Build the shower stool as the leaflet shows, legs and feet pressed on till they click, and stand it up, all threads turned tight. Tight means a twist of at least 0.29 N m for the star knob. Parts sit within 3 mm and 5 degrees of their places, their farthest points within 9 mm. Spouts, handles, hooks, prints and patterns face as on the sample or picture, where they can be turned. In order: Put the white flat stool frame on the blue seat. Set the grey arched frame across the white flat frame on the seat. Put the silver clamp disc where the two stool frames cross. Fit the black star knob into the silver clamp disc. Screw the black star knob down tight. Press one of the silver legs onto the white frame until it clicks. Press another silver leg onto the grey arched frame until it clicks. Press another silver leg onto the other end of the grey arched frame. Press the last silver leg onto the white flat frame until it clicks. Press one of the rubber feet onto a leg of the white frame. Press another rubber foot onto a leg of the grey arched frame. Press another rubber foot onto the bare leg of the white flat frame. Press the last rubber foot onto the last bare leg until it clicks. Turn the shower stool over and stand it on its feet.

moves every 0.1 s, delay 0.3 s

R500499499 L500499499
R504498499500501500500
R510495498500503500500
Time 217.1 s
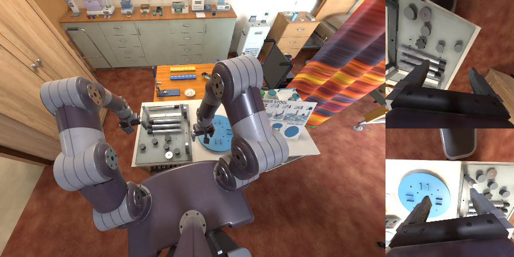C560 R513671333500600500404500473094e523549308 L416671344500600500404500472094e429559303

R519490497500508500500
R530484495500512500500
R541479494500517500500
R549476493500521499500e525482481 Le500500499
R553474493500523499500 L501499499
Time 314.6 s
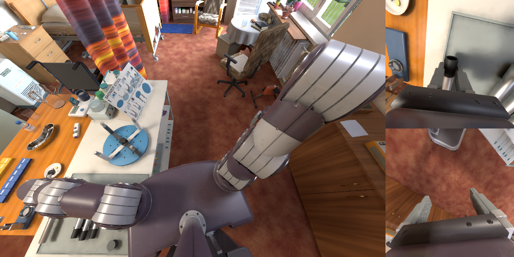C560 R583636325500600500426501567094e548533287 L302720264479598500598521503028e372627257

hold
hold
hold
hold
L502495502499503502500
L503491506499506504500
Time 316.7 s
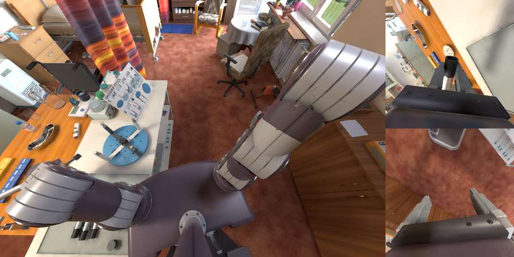C560 R582637325500600500426501567094e548533287 L313686291433571521541560431028e400598263

Re500502500 L508484514495510511500e504489504
Re500502499 L511474522492515517500e506483507
Re498501499 L516472526490517522500e506483509
Re499501499 L520476526490518524500e504488510
Re500501499 L526484522489517524500e501496511
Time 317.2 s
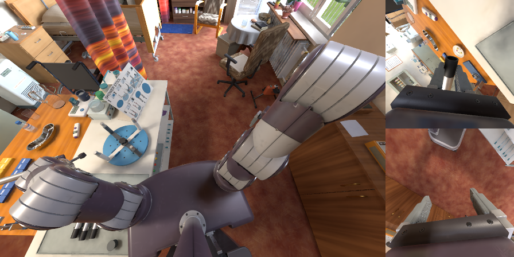C560 R582636325500600499426501567094e548533287 L317677299424558528514558420028e403590266

Re500501500 L531493518489515524500e499504513
L535502514489513525500e496515514
L537507511490512525500e495524514
L537510510491511524500e494531516
Re499501499 L537512510491510524500e497536515
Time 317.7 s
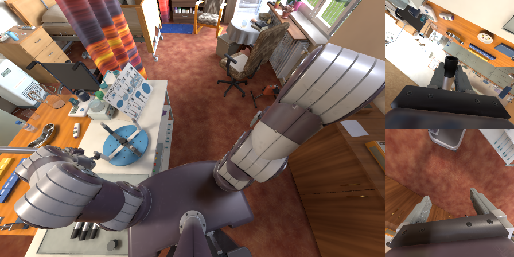C560 R582636325500600499426501567094e547534286 L329670309415531542470537412028e404588271

Re500499500 L531511507493507520500e500534511
Re501498501 L523511504495505514500e499528509
L514509502497503508500e496519507
L506506501499501503500e497511503
Re501499501 L501503500500501501500e500505500
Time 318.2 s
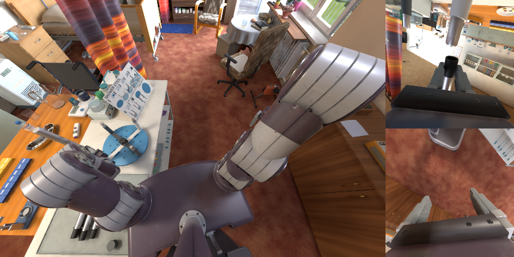C560 R582636325500600500426501567094e548533286 L349675314416502555446503416028e402606279

hold
L501499499500500500500
hold
hold
hold
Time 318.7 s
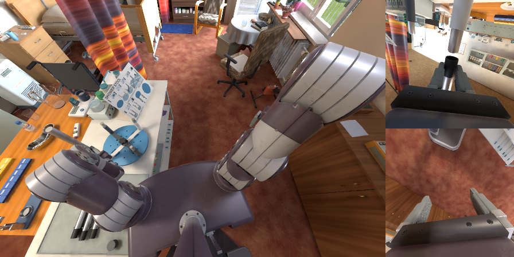C560 R582636325500600499426501567094e548533287 L350678315417500556444500417028e402609280

hold
L500499499
hold
L500500499
hold
L500499499
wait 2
L501500499
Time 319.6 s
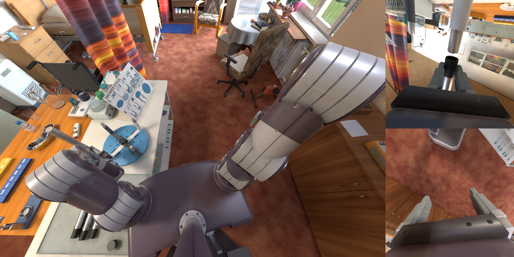C560 R582636325500600499426501567094e548533287 L350678315417500556444500417028e402609280

L501502500
L502504500
L502506500
L501507500
L500507499
L501507499
L501505499
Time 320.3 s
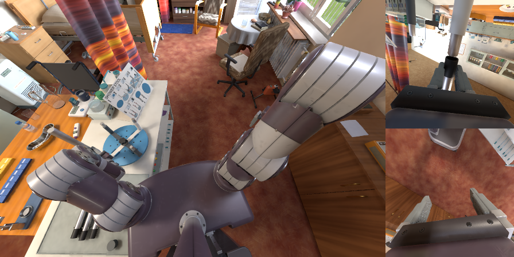C560 R582636325500600499426501567094e548533287 L350680315417500556444500417028e402612280

L500503499
L499501500
hold
hold
L500501499
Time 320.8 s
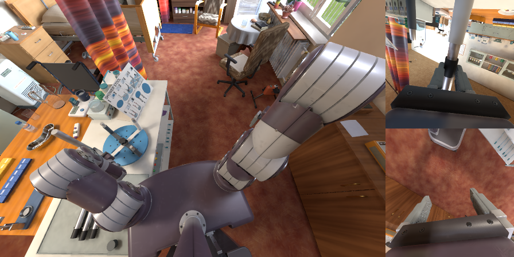C560 R582636325500600499426501567094e548533287 L350683315417500556444500417028e401615280

L500505499
L500510500
L500514500
L500512499
L500509499500500500522
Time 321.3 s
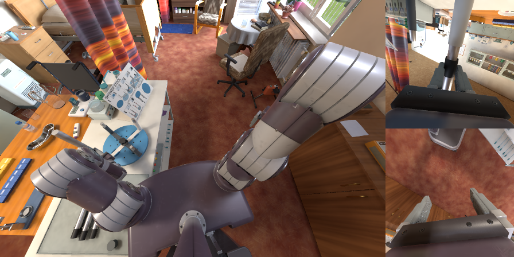C560 R582636325500600499426501567094e548533287 L350685315417500556444500417028e401616281

L500505499
hold
hold
L501498499
L501489500
